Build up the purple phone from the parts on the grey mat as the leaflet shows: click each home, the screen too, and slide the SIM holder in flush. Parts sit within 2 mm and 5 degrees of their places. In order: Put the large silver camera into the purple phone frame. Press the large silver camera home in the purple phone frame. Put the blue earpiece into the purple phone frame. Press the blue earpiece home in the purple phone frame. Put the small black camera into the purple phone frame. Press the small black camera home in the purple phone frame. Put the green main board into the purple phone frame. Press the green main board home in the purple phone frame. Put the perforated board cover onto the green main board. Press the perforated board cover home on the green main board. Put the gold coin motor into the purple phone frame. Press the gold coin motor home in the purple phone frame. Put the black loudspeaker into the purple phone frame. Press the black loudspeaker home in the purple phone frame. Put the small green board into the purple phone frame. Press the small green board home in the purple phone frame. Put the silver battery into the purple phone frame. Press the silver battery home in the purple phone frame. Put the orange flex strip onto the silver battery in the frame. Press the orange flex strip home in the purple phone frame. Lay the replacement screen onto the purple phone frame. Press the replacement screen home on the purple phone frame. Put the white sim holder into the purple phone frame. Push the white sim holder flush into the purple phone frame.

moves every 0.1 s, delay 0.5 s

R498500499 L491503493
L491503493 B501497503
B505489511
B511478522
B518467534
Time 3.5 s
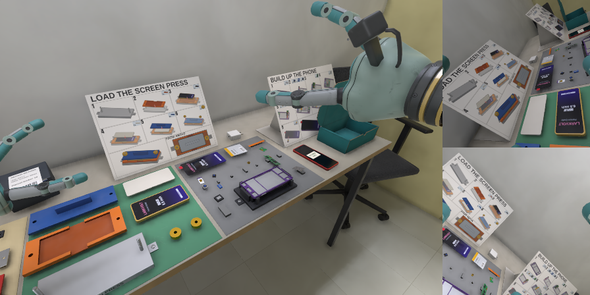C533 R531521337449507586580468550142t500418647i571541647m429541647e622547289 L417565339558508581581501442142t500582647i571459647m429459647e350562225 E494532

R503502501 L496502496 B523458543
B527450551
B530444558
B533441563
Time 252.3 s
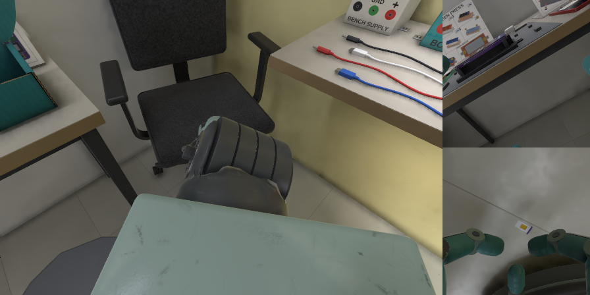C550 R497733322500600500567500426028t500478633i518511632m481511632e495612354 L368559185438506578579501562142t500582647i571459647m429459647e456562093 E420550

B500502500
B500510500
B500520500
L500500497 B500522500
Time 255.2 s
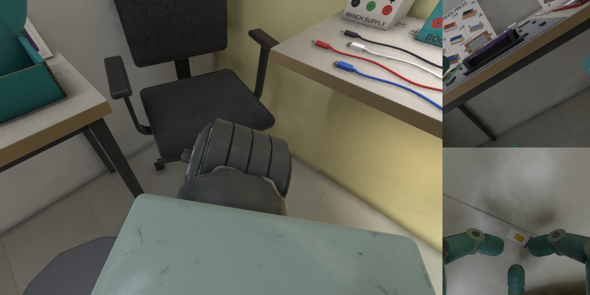C550 R499752322500600500564500423028t500478633i518511632m481511632e497625340 L367560185438506578579501562142t500582647i571459647m429459647e456562093 E420550

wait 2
R500500500
R500502500
R500504500
R500506500
R500506500
R500507499
R500507499
R500507500
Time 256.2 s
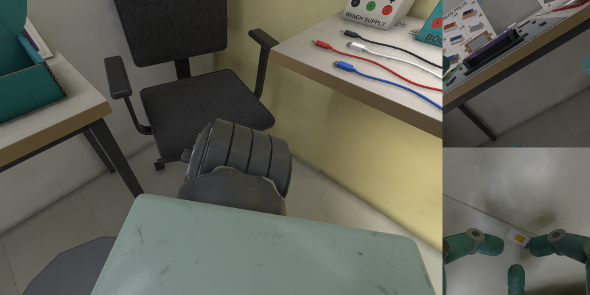C550 R499753322500600500564500423028t500478633i518511632m481511632e497626339 L367560185438506578579501562142t500582647i571459647m429459647e456562093 E420550

R500507500
R500506500
R500506500
R500505501
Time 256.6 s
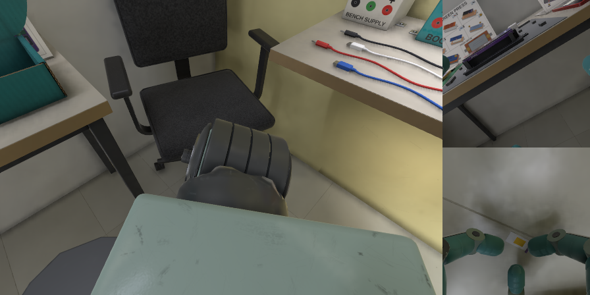C550 R499755322500600500564500423028t500478633i518511632m481511632e497628336 L367560185438506578579501562142t500582647i571459647m429459647e456562093 E420550

R500504500
R500503500
R500502500
R500502500
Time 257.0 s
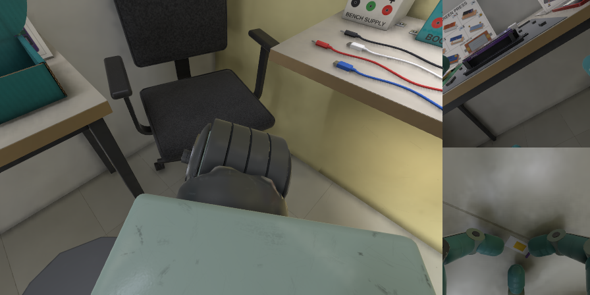C550 R499757322500600500564500423028t500478633i518511632m481511632e497629334 L367560185438506578579501562142t500582647i571459647m429459647e456562093 E420550

hold
R500501500
R500501500
R500501500
